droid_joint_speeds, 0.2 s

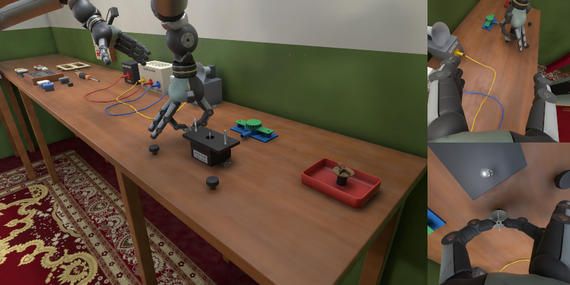R joints 107 2 -117 85 -65 19 12, 531 25 29, 0 0 -100, -95 32 0, 16, tips 0 -18 128, 23 99 132, 0 15 129, -23 101 131. L joints 20 81 -4 109 -69 37 148, 485 319 190, 24 -77 -59, -93 -37 9, 126, tips 0 76 145, 23 -74 147, 0 -74 147, -23 -74 147. Torso joints 613. Base. Camera 198 -604 335, 49 75 -44, 82 -56 -5

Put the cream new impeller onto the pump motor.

[0.00, 0.00, 0.00, 0.00, 0.00, 0.00, 0.00, 1.00, 0.000, 0.017, -0.011, 0.000, -0.030, 0.024, 0.000, -0.028, -0.017, 0.000, -0.009, 0.009, 0.00, 0.00, 0.00, 0.00, 0.00, 0.00, 0.00, 0.00, 0.000, 0.000, 0.000, 0.000, 0.000, 0.000, 0.000, 0.000, 0.000, 0.000, 0.000, 0.000, 0.000, 0.000, 0.000, 0.00]
